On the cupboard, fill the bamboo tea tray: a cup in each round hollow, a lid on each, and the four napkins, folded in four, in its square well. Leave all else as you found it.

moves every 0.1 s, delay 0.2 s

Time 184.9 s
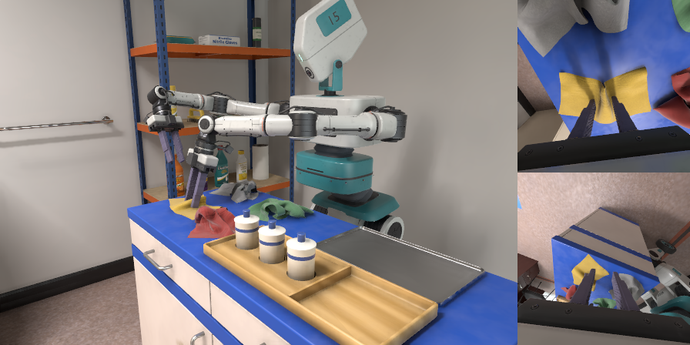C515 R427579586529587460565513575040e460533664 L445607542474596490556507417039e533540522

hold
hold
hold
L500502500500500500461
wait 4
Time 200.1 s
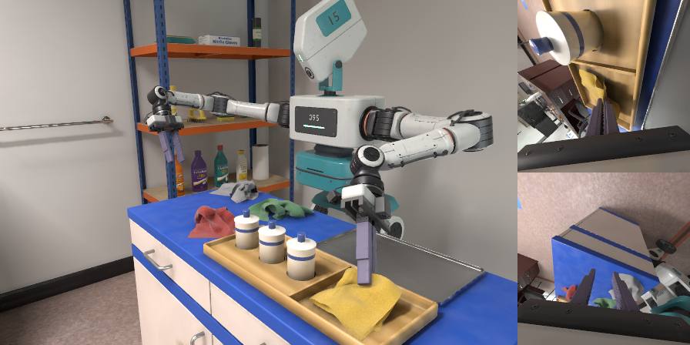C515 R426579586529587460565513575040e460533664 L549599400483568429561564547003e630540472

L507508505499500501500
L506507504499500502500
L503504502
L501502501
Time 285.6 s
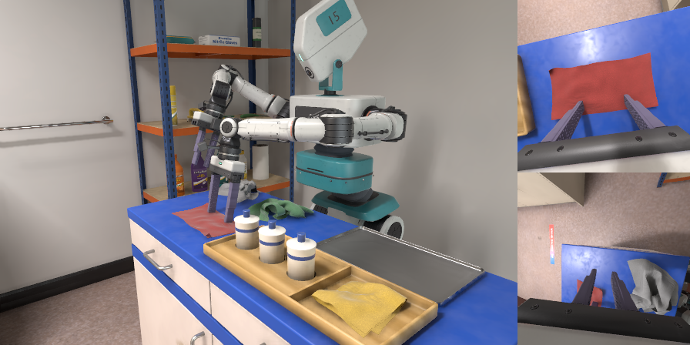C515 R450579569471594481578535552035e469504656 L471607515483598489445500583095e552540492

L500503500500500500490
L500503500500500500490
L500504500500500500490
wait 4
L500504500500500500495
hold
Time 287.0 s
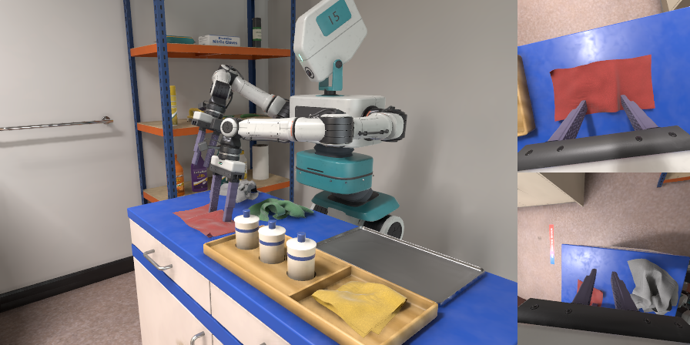C515 R450579569471594481578535552035e469504656 L471607515482598488445500583080e552540492

L501504500500500499496
hold
L500504501500500500490
L500504500501500500490
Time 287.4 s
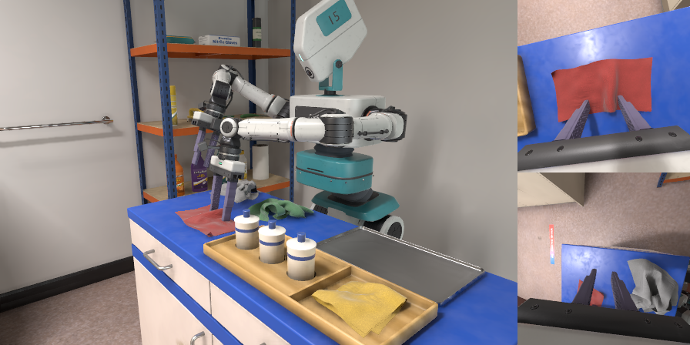C515 R450579569471594481578535552035e469504656 L471607515483598488445500583067e552540492

L501504500501500500496
hold
L500504501500500500490
L500504501500500499490
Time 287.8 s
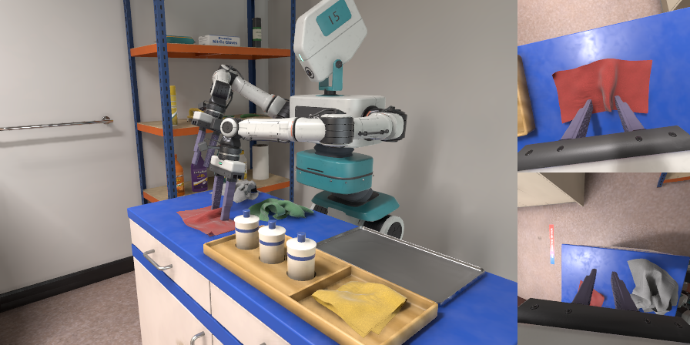C515 R450579569471594481578535552035e469504656 L471607515482598489445500583053e552540492

L500504500500500499496
hold
L501504500500500500490
L501504500500500500490
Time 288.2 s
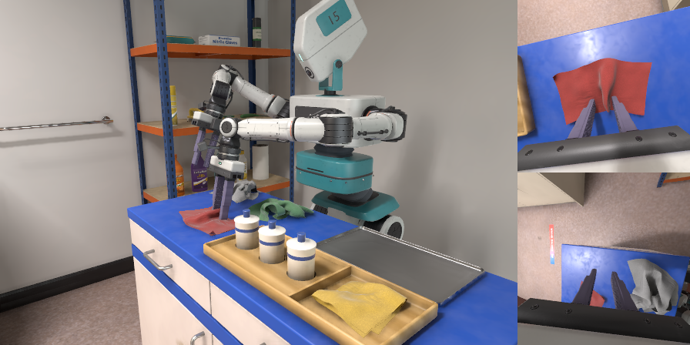C515 R450579569471594481578535552035e469504656 L471607515483598488445500583039e551540492

L501504500501500500496
hold
hold
hold
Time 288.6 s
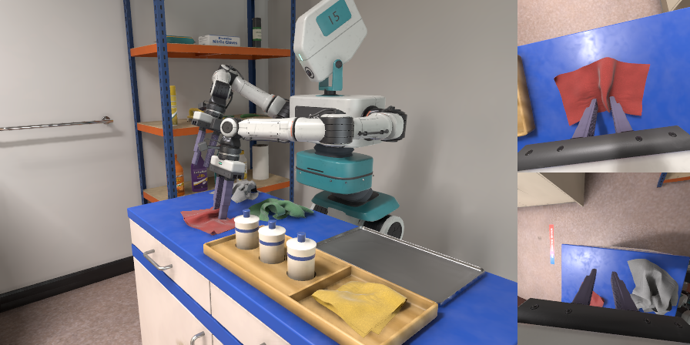C515 R450579569471594481578535552035e469504656 L471607515482598489445499583029e552540492

L500504500500500500490
L500504500500500500490
L500504501500500499496
hold
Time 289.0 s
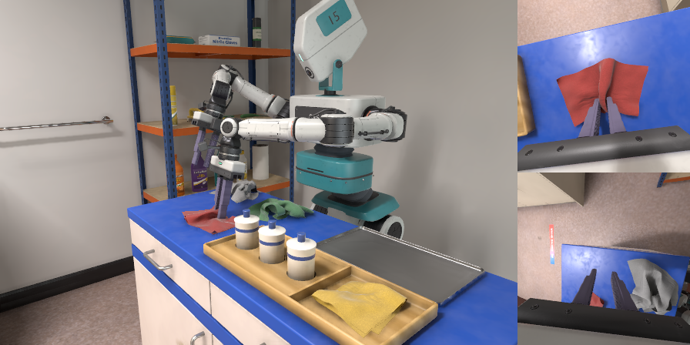C515 R450579569471594481578535552035e469504656 L471607515482598488445500583016e552540492

L501504500500500500494
L501504500500500500494
L501504500500500500495
L501504500500500499495
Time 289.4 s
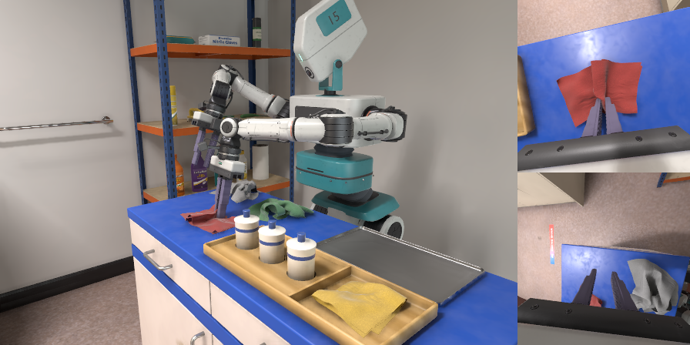C515 R450579569471594481578535552035e469504656 L471607515482598488445500583009e552540492

hold
hold
hold
L501504500501500500490
L501503500
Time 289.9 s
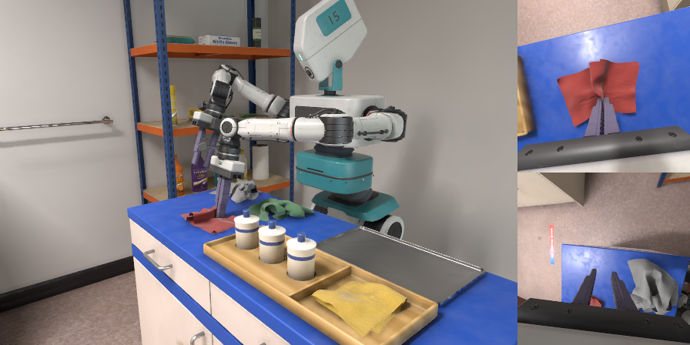C515 R450579569471594481578535552035e469504656 L471607515482598488445500583003e551540492

hold
L501504500
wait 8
L500500500500500499512
L501500500500500499526
L501499500
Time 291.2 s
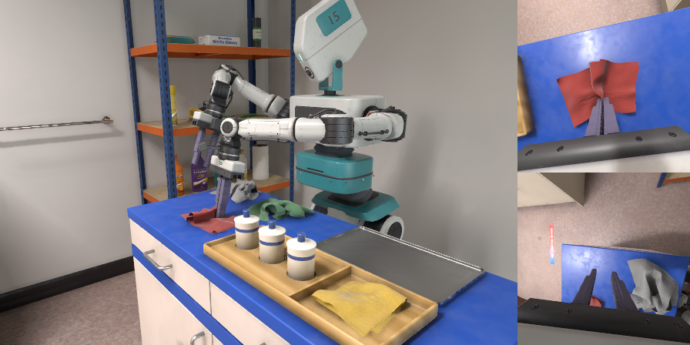C515 R450579569471594481578535552035e469504656 L471607515482598489445499583003e552540492

R500500500 L501498500500500500540
L500498500500500500533
L499498500
L498499499499500500500
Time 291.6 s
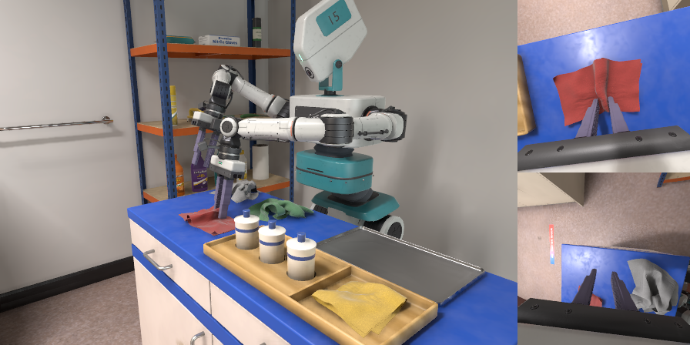C515 R450579569471594481578534552035e469504656 L471607515483598489445500583033e552539492

L497500498498500501500
L496501497498500502500
L494500495499500502500
L492500493499500502500
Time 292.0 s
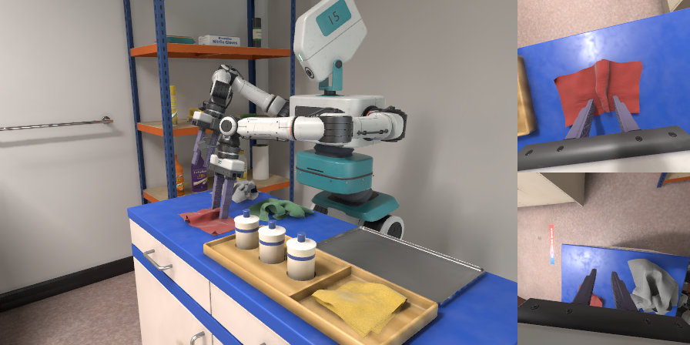C515 R450579569471594481578534552035e469504656 L471606514482598487445501583044e551539493

L490501493499500502500
L488501493499500502500
L489501493499500502500
L493501495499500501500
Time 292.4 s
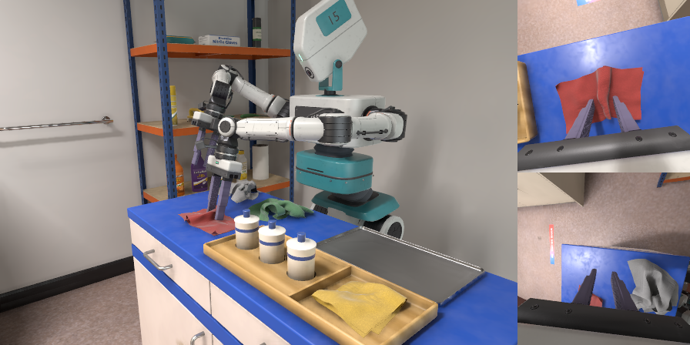C515 R450579569471594481578534552035e469504656 L467606512479597486445500583044e551539493

hold
hold
hold
hold
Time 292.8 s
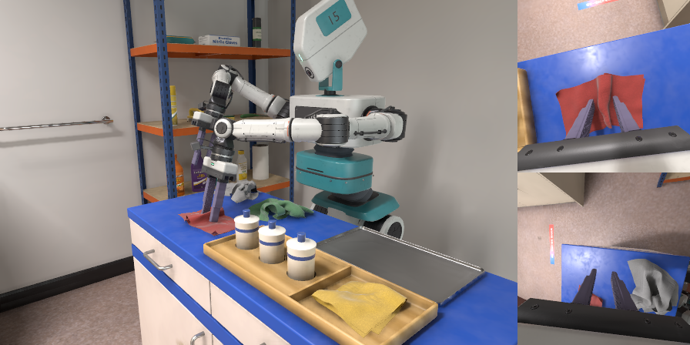C515 R450580569471594481578534552035e469504656 L464607510478596485445501583044e549540494

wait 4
L500500500500500500460
L500500500500500500460
L500500500500500500460
hold
L500500500500500500466
hold
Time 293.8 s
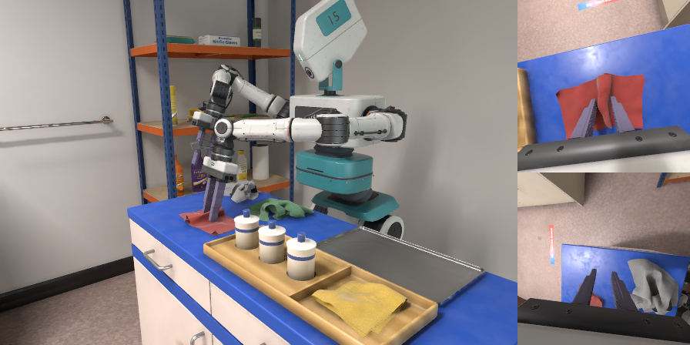C515 R450580569471594481578534552035e469504656 L464607510478596485445500583023e549540494

hold
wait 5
L500493500
L500487500
L500483500
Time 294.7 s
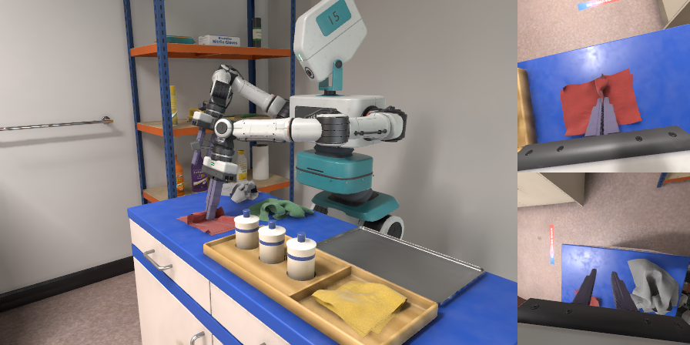C515 R450580569471594481578534552035e469504656 L464607510478596485445501583002e549540494

L500484500
L500483501
L500482500500500501500
L500482500
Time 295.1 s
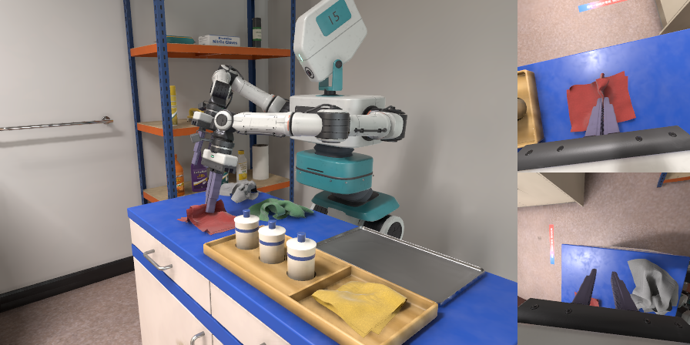C515 R450580569471594481578534552035e469504656 L464600510478596485445500583002e550537495

L500482500
L501481500
L501481500499500500500
L502480500499500501500
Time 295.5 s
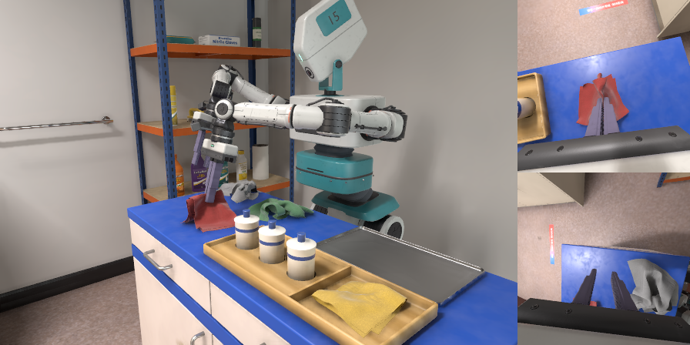C515 R450580569471594481578534552035e469504656 L464593510477596485445500583002e550533495

L503480500
L504479499500500501500
L504479500499500501500
L505478500
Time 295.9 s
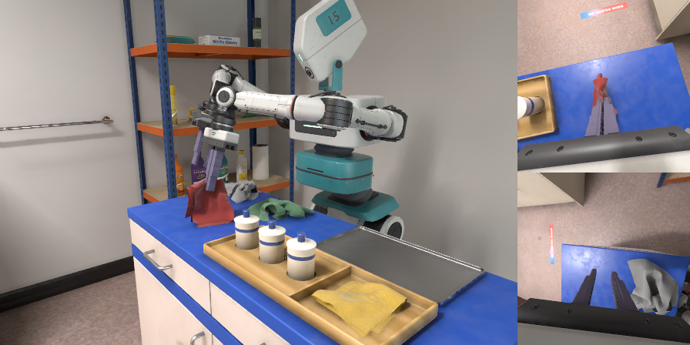C515 R450580569471594481578534552035e469504656 L465583510476596484445500583002e551528495

L505479500
L503488499500500501500
L501496499
hold
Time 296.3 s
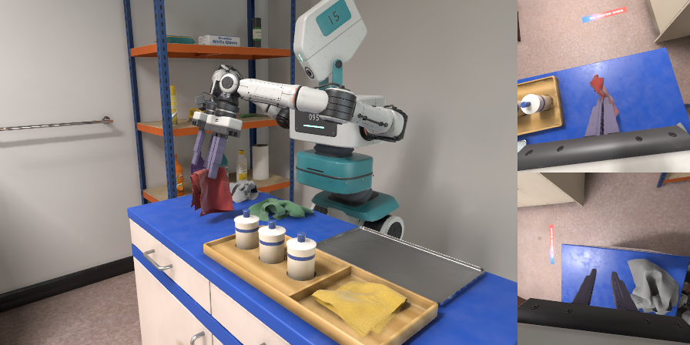C515 R450580569471594481578534552035e469504656 L467574510475595483445500583002e553524495

hold
hold
hold
hold
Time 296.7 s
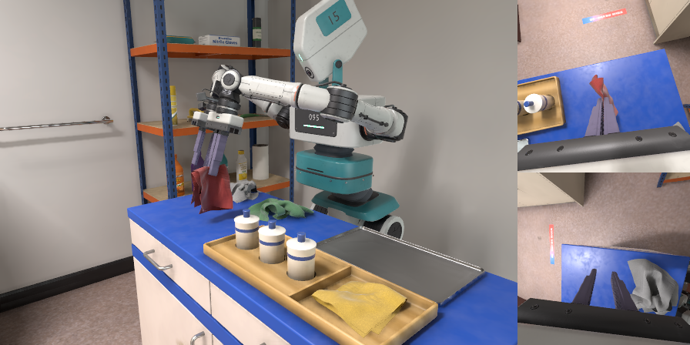C515 R450580569471594481578534552035e469504656 L467573510474595483445500583002e553523494

hold
hold
hold
hold
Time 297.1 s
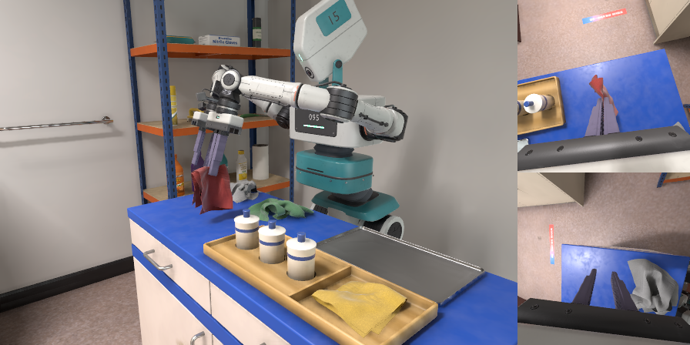C515 R450580569471594481578534552035e469504656 L467573510474595483445500583002e553523494

hold
hold
hold
L502500500500499500500
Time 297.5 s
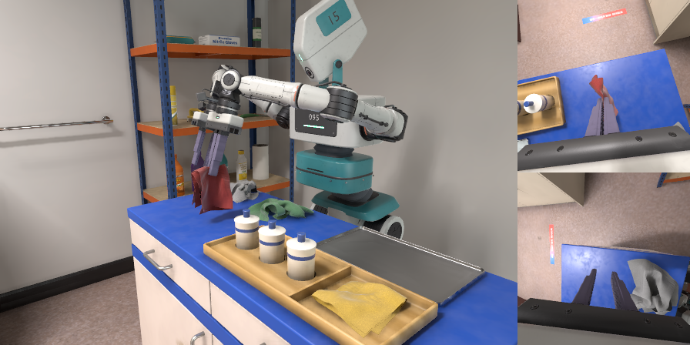C515 R450580569471594481578534552035e469504656 L467573510474595483445500583002e553523494

L515495496499493501500
L528490491498488502500
L534488489498486502500
L534490488498485501500
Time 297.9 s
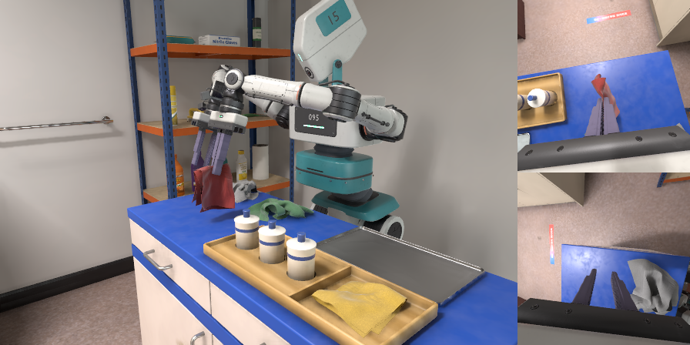C515 R450580569471594481578534552035e469504656 L471572508474594480439500579002e555523493

L533490487497484501500
L533490486497485501500
L532491484498485501500
L530493483498485501500
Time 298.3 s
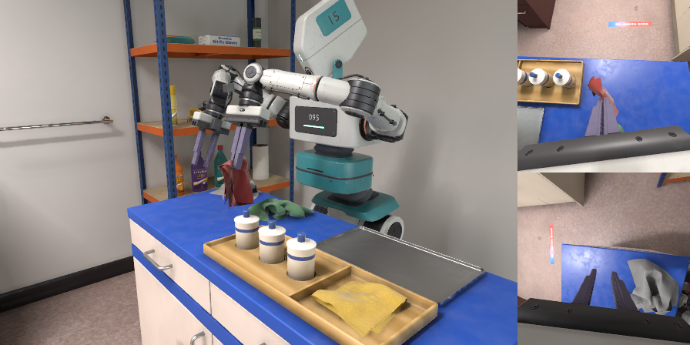C515 R450580569471594481578534552035e469504656 L486567503476593471423500564002e565519486

L529494482498485501500e520490493
L528494480498485501500e522484496
L527494478499485500500e521488496
L526496477499485500500e520490497
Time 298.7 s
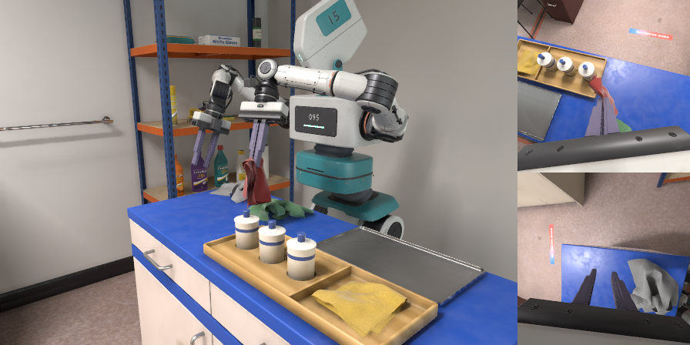C515 R450579569471594481578534552035e469504656 L499564495481591463411500545002e574516482

L526496476500484500500e521489497
L527495475500484500500e520491497
L526496474500485499500e520491498
L526497474500485499500e520492499
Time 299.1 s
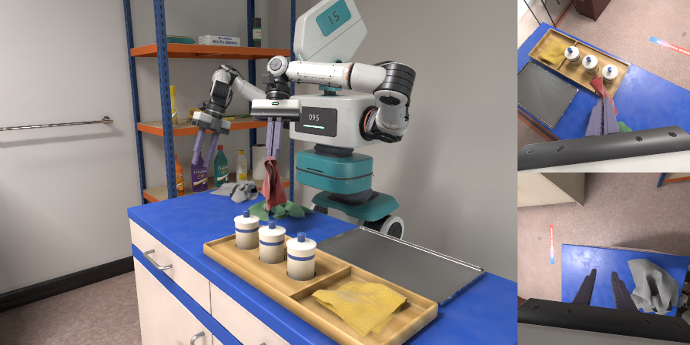C515 R450579569471594481578535552035e469504656 L511562485490591459403499523002e584511480

L526497474500485500500e519494499
L526498474500485500500e519493500
L526498473499485500500e517496499
L525498473499485500500e516501497
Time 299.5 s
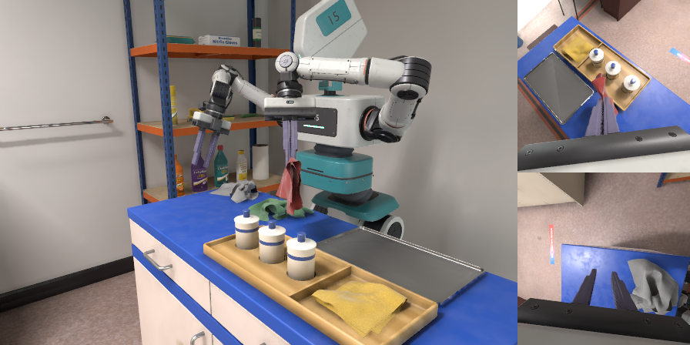C515 R450580569471594481578534552035e469504656 L522561473500591458400500500002e593508479

L524500472499488502500
L523500471498491505500
L523500469498492506500
L522500468498492506500
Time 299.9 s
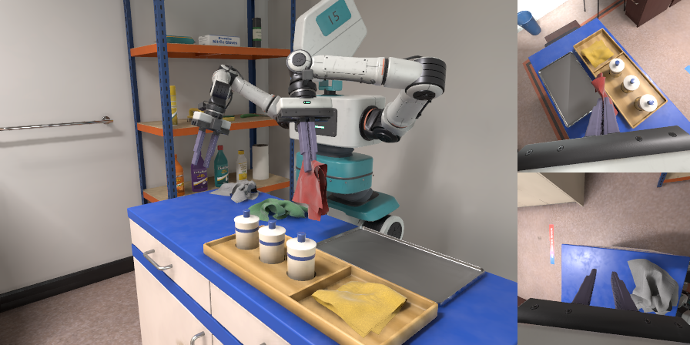C515 R450580569471594481578534552035e469504656 L533560461506590458402497480002e601508478

L521500466498493505500
L519500466497493505500
L518501466497492506500
L516501467498492506500e518508500
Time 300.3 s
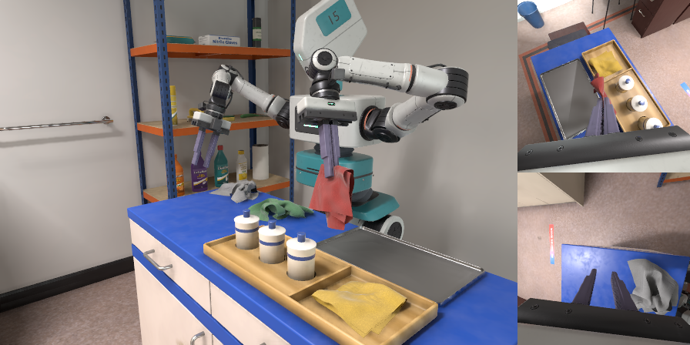C515 R450580569471594481578534552035e469504656 L543560446503590456406488469002e613514475

L513501467498492506500
L511500468497492506500
L508502467497493506500
L504502464496493505500
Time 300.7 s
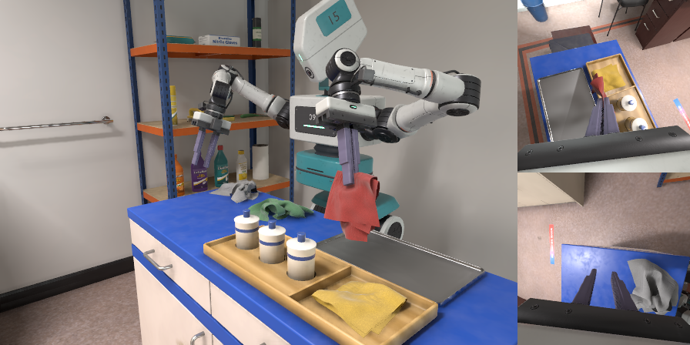C515 R450580569471594481578534552035e469504656 L549561432500589454412478459002e621518475

L500502461496493505500
L495503458496494505500
L492503458496494505500
L489503460496493505500
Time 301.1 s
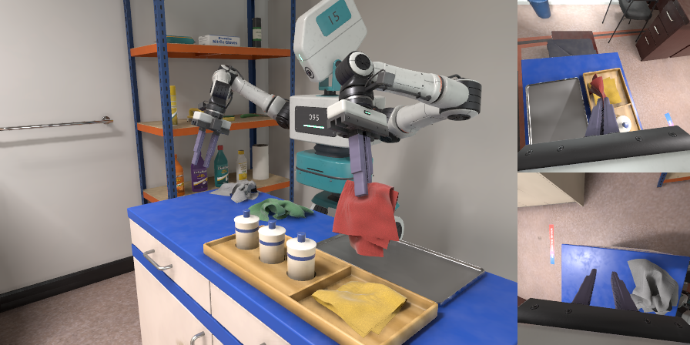C515 R450579569471594481578535552035e469504656 L551562418499587450418471452002e621520474

L485504466496493505500
L483505472496494505500
L482505479496496505500
L482505484496499505500
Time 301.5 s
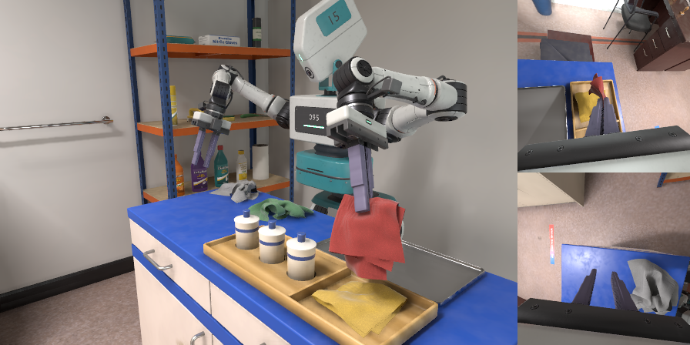C515 R450579569471594481578535552035e469504656 L546563400498584446425463445002e612521472

L483507486496500505500
L485508487496500505500
L485509489496500505500
L485509490496500505500
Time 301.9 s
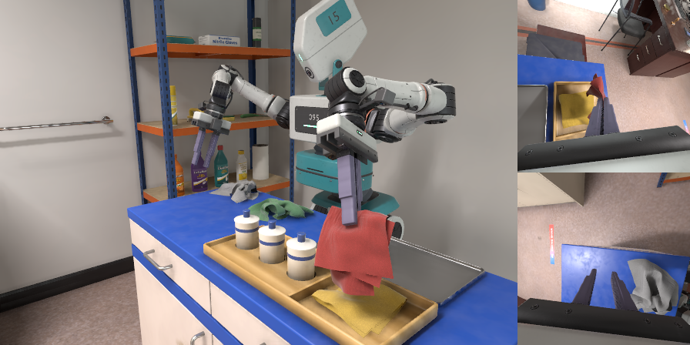C515 R450579569471594481578535552035e469504656 L538567392493580441431454445002e606522472

L486511490496500505500
L488511492497500504500
L493506496498500503500
hold
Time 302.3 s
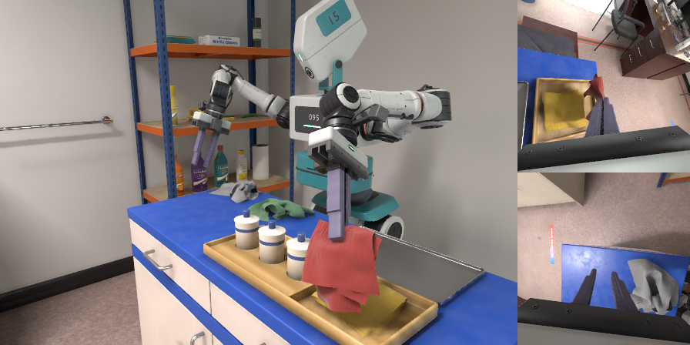C515 R450580569471594481578534552035e469504656 L532571387488576436434446448002e603525471

hold
L500500500
hold
hold
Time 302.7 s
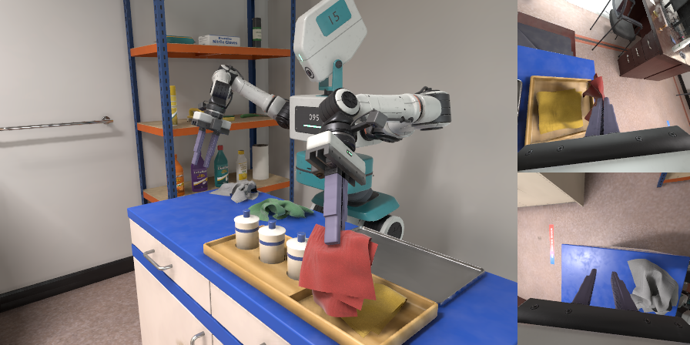C515 R450580569471594481578534552035e469504656 L531572387486575435435444448002e603526471

hold
hold
hold
hold
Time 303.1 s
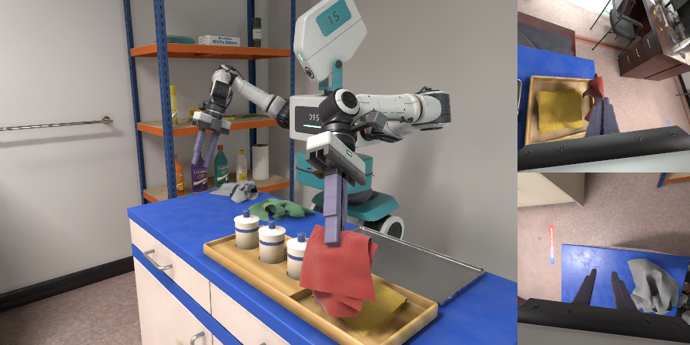C515 R450580569471594481578534552035e469504656 L530572387486575436435444448002e602526471

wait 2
L489500491498500502500
L479501482496500504500
L476503482496501505500
L481503485495501505500
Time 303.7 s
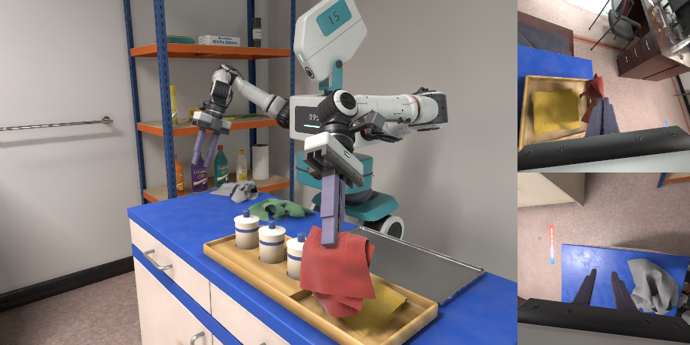C515 R450579569471594481578535552035e469504656 L527572384485574434436442449002e601527471

L487503488495500505500
L491504492496500505500
L496508497
L500512500
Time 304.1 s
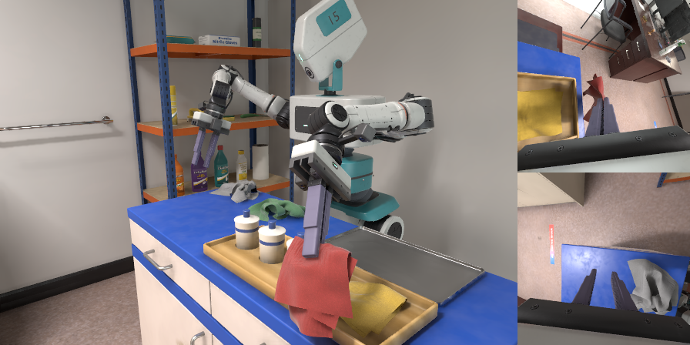C515 R450580569471594481578535552035e469504656 L520574378480568430440435453002e593530471

L502514502e504501499
L502514502
L504511503
L506510504
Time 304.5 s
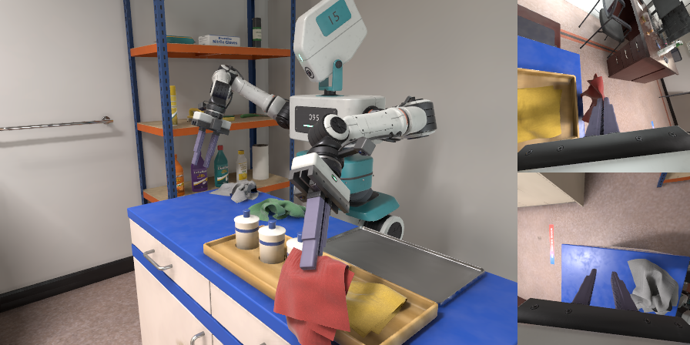C515 R450580569471594481578534552035e469504656 L520579378478567429441433454002e594531471

L508507505
L509506507
L510505509
L512505509
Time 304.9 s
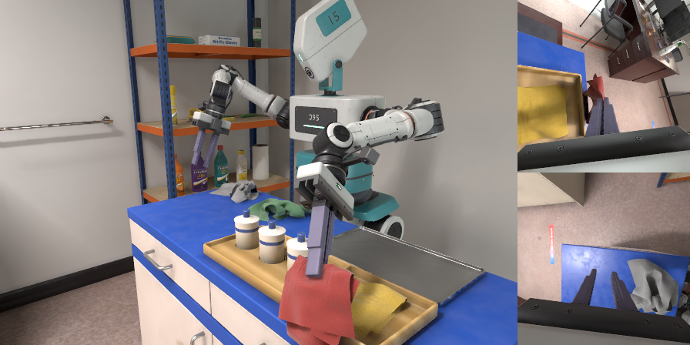C515 R450580569471594481578534552035e469504656 L523583380478567429441433454002e598532470

L513505510
L513505510
L512505509
L511505509
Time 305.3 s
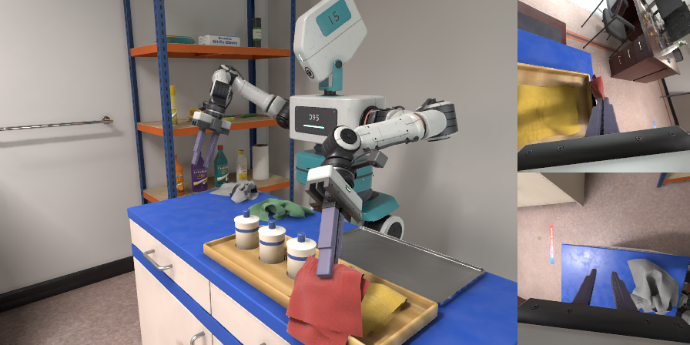C515 R450580569471594481578534552035e469504656 L528585384478567429441433454002e606532470

L511506509
L511506509
L511506509
L511506508
